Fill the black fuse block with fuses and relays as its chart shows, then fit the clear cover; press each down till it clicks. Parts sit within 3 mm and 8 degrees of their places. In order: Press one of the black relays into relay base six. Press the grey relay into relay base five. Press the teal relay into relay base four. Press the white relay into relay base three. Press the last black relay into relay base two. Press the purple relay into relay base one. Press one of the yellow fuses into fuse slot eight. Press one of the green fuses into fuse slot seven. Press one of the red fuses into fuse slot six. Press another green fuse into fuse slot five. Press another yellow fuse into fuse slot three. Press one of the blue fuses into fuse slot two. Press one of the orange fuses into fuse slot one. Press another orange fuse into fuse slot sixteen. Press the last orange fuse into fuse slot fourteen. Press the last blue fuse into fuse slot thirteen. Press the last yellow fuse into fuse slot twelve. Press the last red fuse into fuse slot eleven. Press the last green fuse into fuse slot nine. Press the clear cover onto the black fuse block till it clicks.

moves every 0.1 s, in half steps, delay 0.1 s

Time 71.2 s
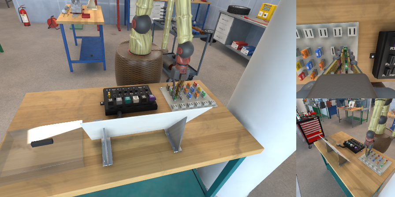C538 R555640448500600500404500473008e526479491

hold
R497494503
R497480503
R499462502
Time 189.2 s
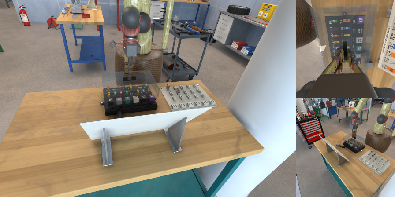C538 R488609438499600500527500404013e494464512

hold
hold
R500508500
R503520500
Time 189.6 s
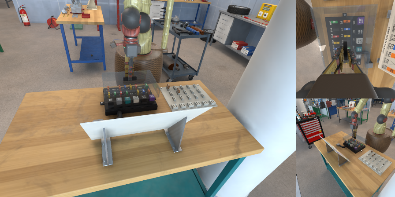C538 R488609438500600500527500404013e494465511

R502534501
R500536500
R499534502
R500528503498502499500
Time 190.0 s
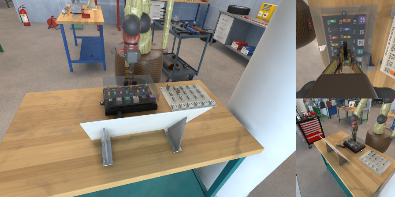C538 R488618437500600500527500404013e493467505

R500522503
R499518504
R500518503
R500520503
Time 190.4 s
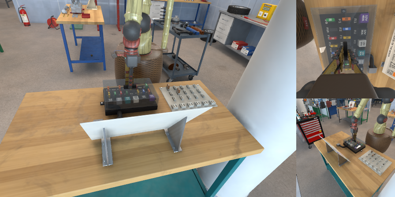C538 R488622438499600499526500404013e493469502

R500524503
R505526504
R505526504
hold
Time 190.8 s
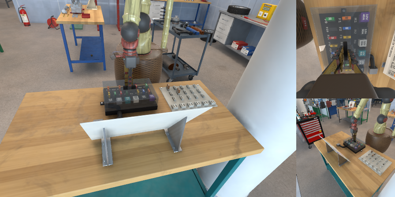C538 R488623438500600500526499404013e493470500

hold
R505512504
R506500502500500500510
R506498502
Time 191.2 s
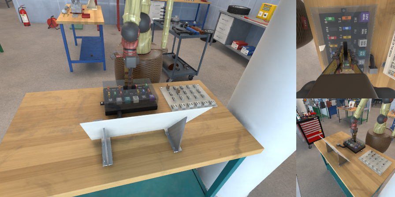C538 R488623437500600500526500404013e493470501

R506496502500500500500
hold
hold
hold
